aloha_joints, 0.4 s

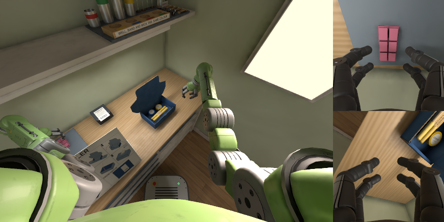R joints 1 28 54 17 47 -108 -54, 682 -159 1032, 17 20 -96, 1 98 21, 32, tips 19 -24 146, 18 24 147, -18 24 147, -18 -24 146. L joints 63 39 22 30 34 -104 -71, 364 731 942, 7 7 -99, -76 65 -1, 60, tips 19 38 146, 18 -38 146, -18 -38 147, -18 38 147. Torso joints 816. Base. Head 0 55. Camera 107 2 1652, 57 0 -82, 0 -100 0
[1.098, 0.680, 0.389, 0.528, 0.598, -1.807, -1.247, 0.48, 0.019, 0.038, 0.146, 0.018, -0.038, 0.146, -0.018, -0.038, 0.147, -0.018, 0.038, 0.147, 0.026, 0.481, 0.941, 0.305, 0.818, -1.892, -0.944, 0.25, 0.019, -0.024, 0.146, 0.018, 0.024, 0.147, -0.018, 0.024, 0.147, -0.018, -0.024, 0.146, 0.816, 0.000, 0.000, 0.000, 0.000, 0.962]

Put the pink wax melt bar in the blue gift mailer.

[1.092, 0.713, 0.301, 0.494, 0.531, -1.674, -1.307, 0.57, 0.018, 0.044, 0.146, 0.018, -0.044, 0.146, -0.018, -0.044, 0.147, -0.018, 0.044, 0.147, 0.026, 0.481, 0.932, 0.297, 0.806, -1.869, -0.959, 0.26, 0.019, -0.024, 0.147, 0.018, 0.024, 0.147, -0.018, 0.024, 0.147, -0.018, -0.023, 0.147, 0.823, 0.000, 0.000, 0.000, -0.001, 0.962]
